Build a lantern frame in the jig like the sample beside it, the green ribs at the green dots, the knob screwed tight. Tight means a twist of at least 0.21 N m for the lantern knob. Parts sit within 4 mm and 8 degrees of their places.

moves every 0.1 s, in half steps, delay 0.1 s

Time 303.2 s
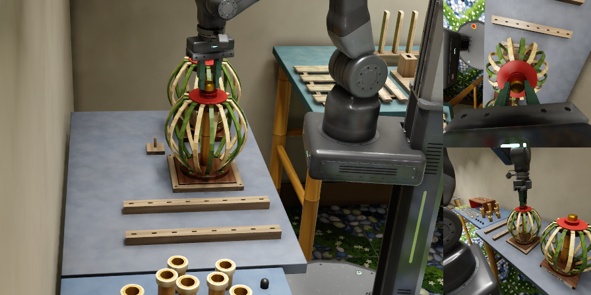C528 R500683680500600500404500470029e573568689

R500498500501612502500
R500498500501612502500
R500498500500612500500
R500498500500612500500
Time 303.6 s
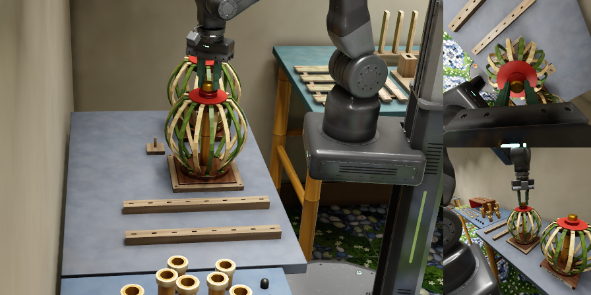C528 R500683680500600500414500551029e573568689

R500498500501612502500
R502498499501612502500
R500498500501612502500
R500498500500612500500
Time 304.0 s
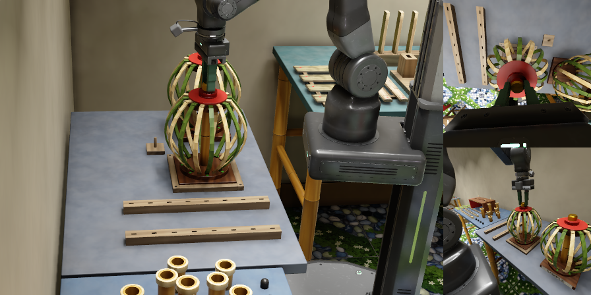C528 R500683680500600500479500598029e573568689

R501498502500612500500
R501498502500610500500
R501498502500610500500
R501498502500612500500
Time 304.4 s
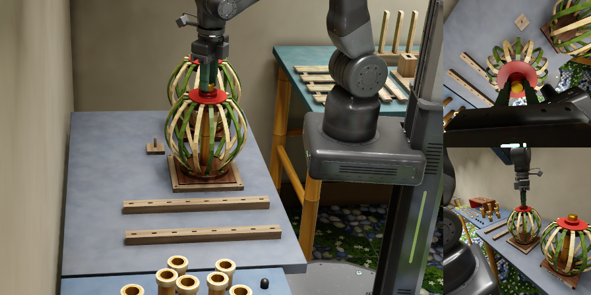C528 R500683680500600500558500582029e573568689

R502498501500612500500
R502498501500612500500
R502498501500612500500
R502498501500612500500
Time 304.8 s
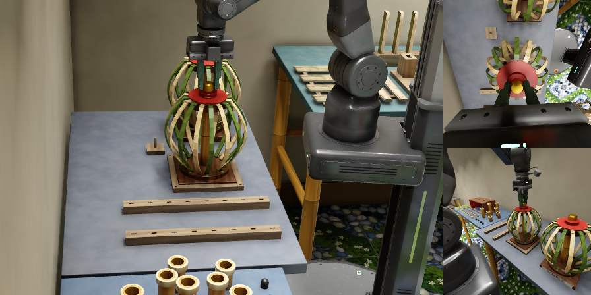C528 R500683680500600500599500512029e573568689

R502498501500612500500
R502498501500608500500
R502498501500588500500
R502498501500564500500
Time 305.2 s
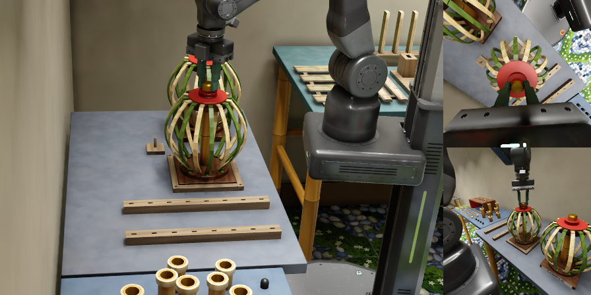C528 R500683680500600500577500436029e573568689

R502498501500534500500
R502498501500512500500
hold
hold
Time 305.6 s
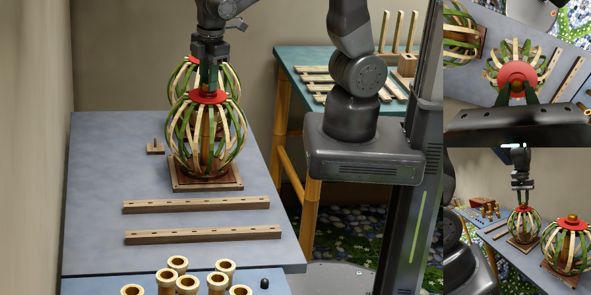C528 R500683680500600500554500416029e573568689

R502498501500500500510
hold
hold
hold
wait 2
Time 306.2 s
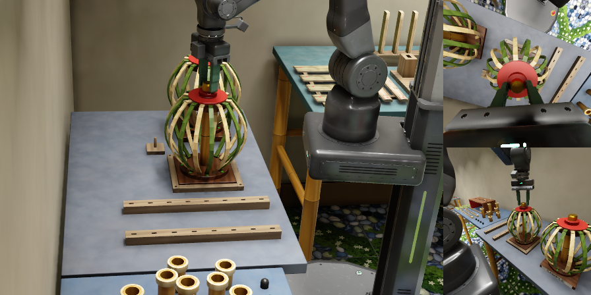C528 R500683680500600500554500416039e573568689

R500500500500496500500
R500500500500476500500
R502498499500452500500
R502498501500424500500
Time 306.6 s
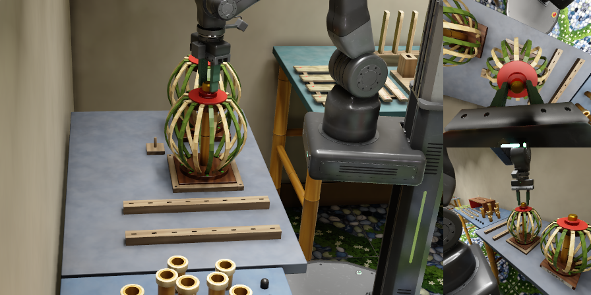C528 R500683680500600500560500420039e573568689

R502500501500402500500
R501500502500392500500
R500500500500390500500
R502498499500390500500
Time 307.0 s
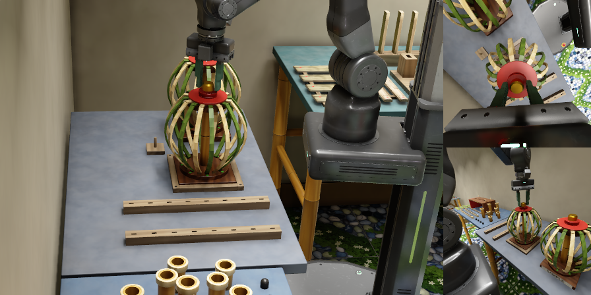C528 R500683680500600500597500474039e573568689

R502498499500390500500
R502498501500390500500
R501500502500390500500
R501500502500388500500
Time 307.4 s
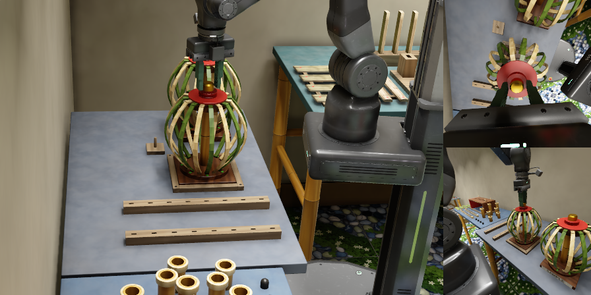C528 R500683680500600500585500553039e573568689

R500500500500388500500
R502498499500390500500
R502498499500390500500
R502500501500390500500
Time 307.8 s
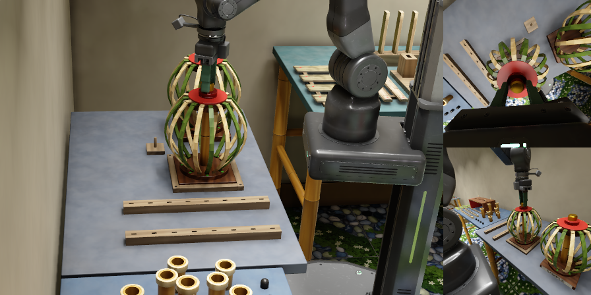C528 R500683680500600500519500598039e573568689

R501500502500390500500
R501500502502390499500
R500498500502390499500
R502498499500388500500
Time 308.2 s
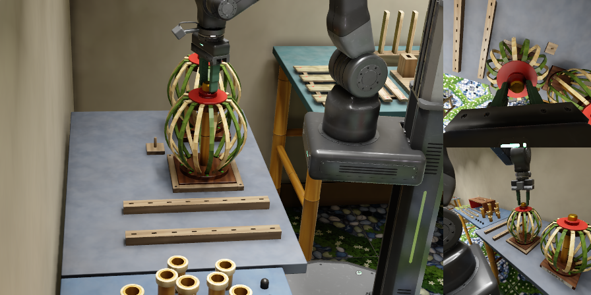C528 R500683680500600500441500581039e573568689

R502500501500388500500
R502500501500390500500
R500500500500390500500
R500498500500390500500
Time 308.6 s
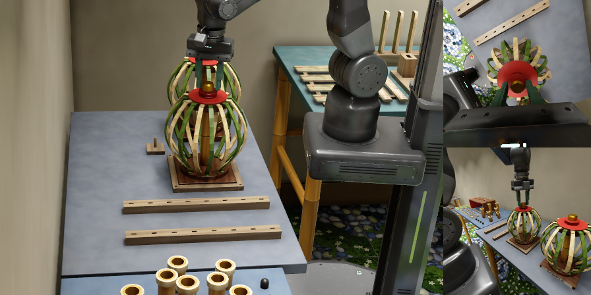C528 R500683680500600500401500511039e573568689

R501498502500390500500
R502498501500390500500
R502500501500390500500
R500500500500388500500
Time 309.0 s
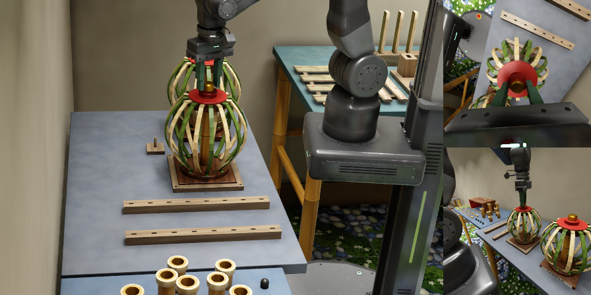C528 R500683680500600500424500435039e573568689

R500500500500392500500
R500498500500412500500
R502498501500438500461
R502500501500466500500
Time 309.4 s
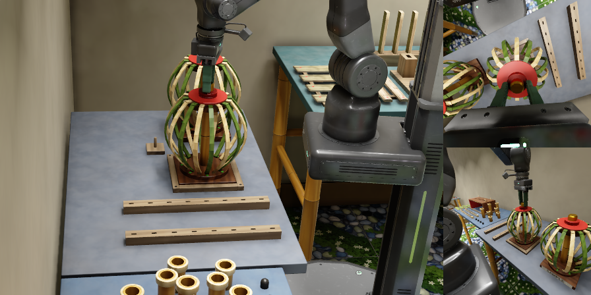C528 R500683680500600500490500401039e573568689

hold
hold
hold
hold
R500498500500504500500
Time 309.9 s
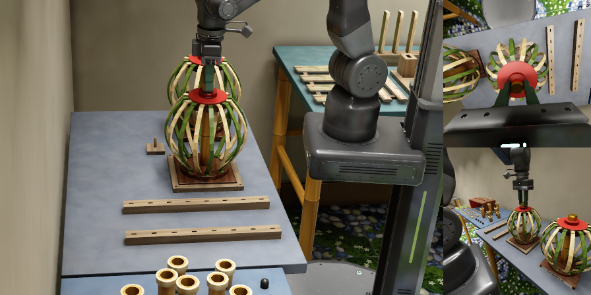C528 R500683680500600500505500400029e573568689

R500498500500522500500
R500498500500546500500
R500498500500576500500
R500498500500600500500
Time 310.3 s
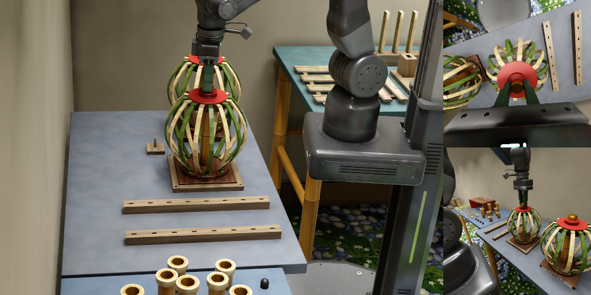C528 R500683680500600500488500401029e573568689

R501500502500610500500
R501500502501610502500
R501500502501610502500
R501500502500610500500
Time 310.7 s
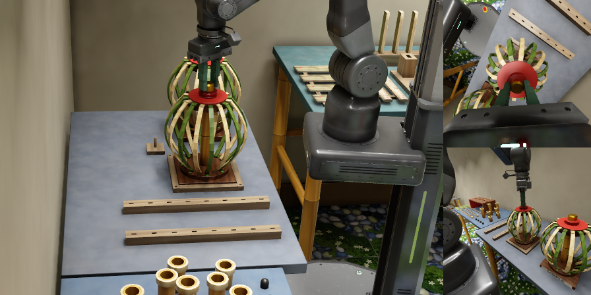C528 R500683680500600500422500438029e573568689

R501500502500612500500
R502500501501612502500
R502500501501610502500
R502500501500610500500
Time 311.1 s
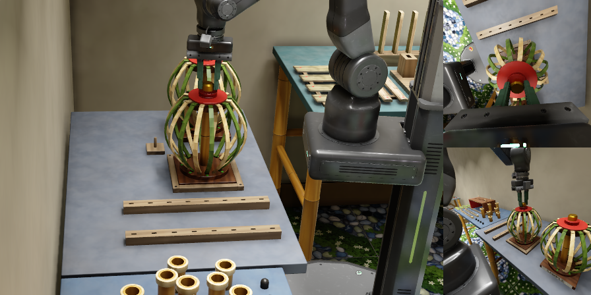C528 R500683680500600500401500515029e572568689

R502500501500610500500
R502500501501610502500
R502500501501612502500
R502500501500612500500
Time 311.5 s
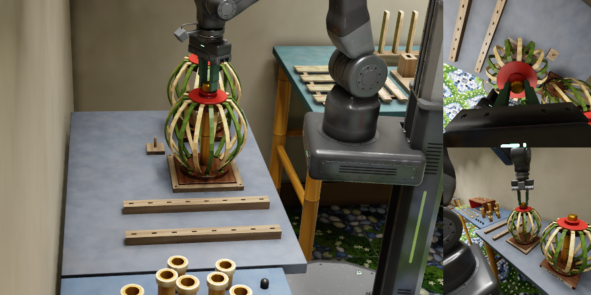C528 R500684680500600500443500582029e572568689

R502500501500610500500
R502500501500610500500
R504500501500612500500
R504500501500612500500
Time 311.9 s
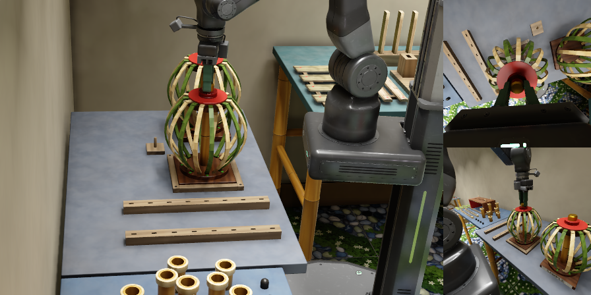C528 R500684680500600500522500598029e572568689

R504500499500610500500
R502500499500610500500
R502500499500610500500
R502500499500610500500
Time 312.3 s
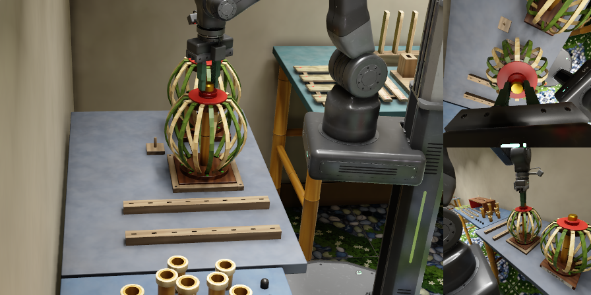C528 R500684680500600500587500550029e572568689

R502500499500610500500
R502500499500612500500
R502500499500612500500
R502500499500608500500
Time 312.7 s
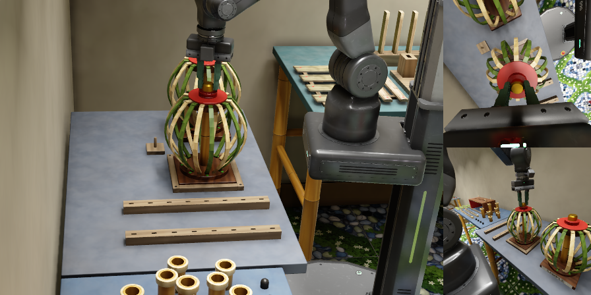C528 R500684680500600500596500470029e572568689

R502500499500588500500
R502500499500562500500
R502500499500534500500
hold
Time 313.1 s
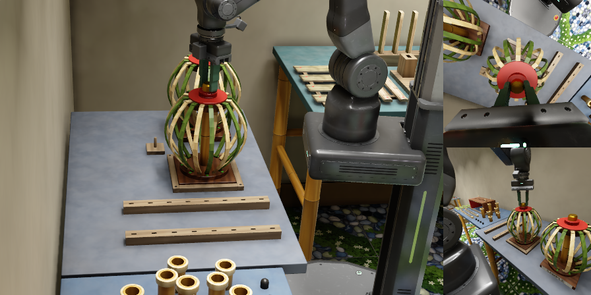C528 R500684680500600500558500419029e573568689

hold
hold
R500500500500500500510
hold
hold
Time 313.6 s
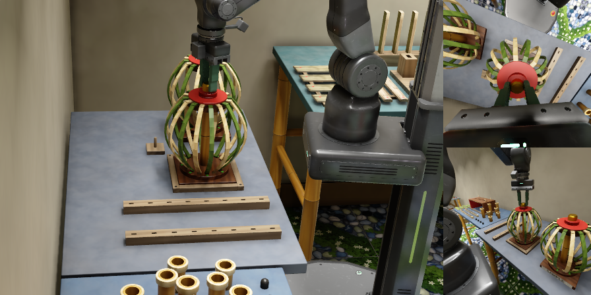C528 R500684680500600500554500416029e573568689

hold
hold
hold
R502498501500488500500
R502498499500466500500
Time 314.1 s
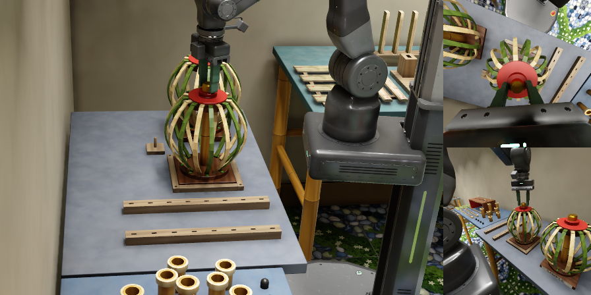C528 R500684680500600500554500416039e572568689

R502498499500438500500
R500500500500412500500
R501500502500396500500
R501498502500390500500
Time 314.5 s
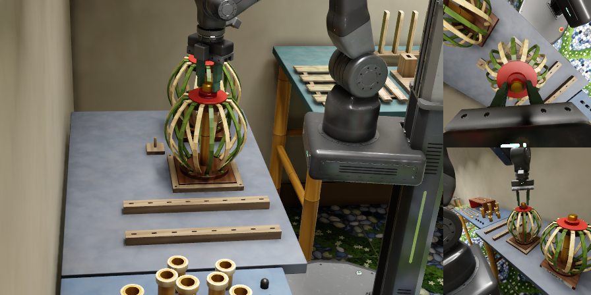C528 R500684680500600500584500446039e572568689

R502498501500388500500
R502500499500388500500
R502500499500390500500
R501500502500390500500
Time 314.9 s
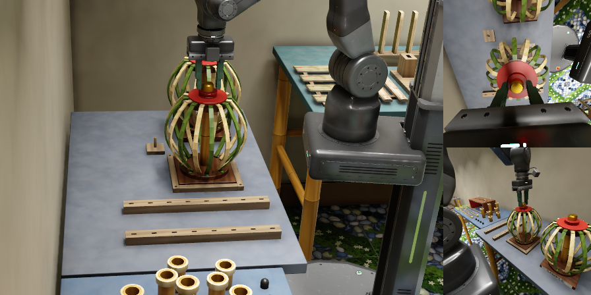C528 R500684680500600500597500525039e573568689

R501498502500390500500
R502498501500390500500
R502498499500390500500
R500500500500390500500
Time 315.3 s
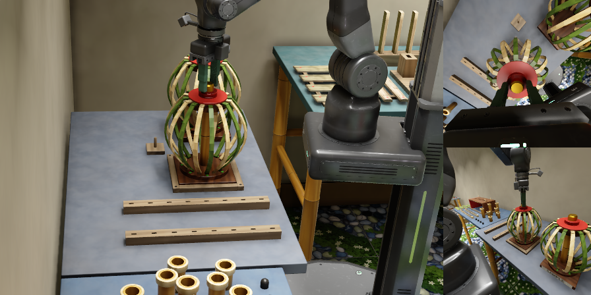C528 R500684680500600500548500588039e573568689

R500500500500388500500
R502500501500388500500
R502498501502390499500
R501498502502390499500
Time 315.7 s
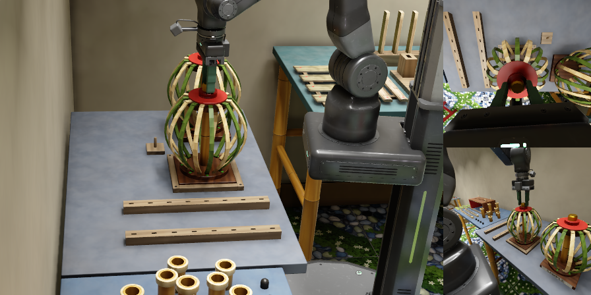C528 R500684680500600500468500595039e573568689

R500500500500390500500
R500500500500390500500
R502500501500390500500
R502500501500388500500
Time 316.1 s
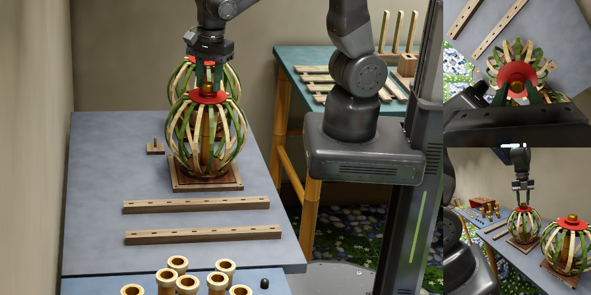C528 R500684680500600500409500541039e573568689

R502498501500388500500
R500498500500390500500
R500500500500390500500
R500500500500390500500
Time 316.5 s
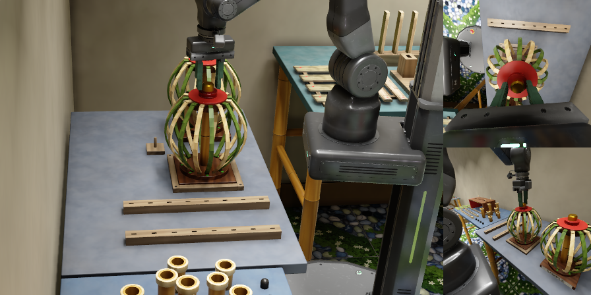C528 R500684680500600500408500461039e573568689

R502498501500390500500
R502498501500390500500
R502500501500402500500
R500500500500424500500
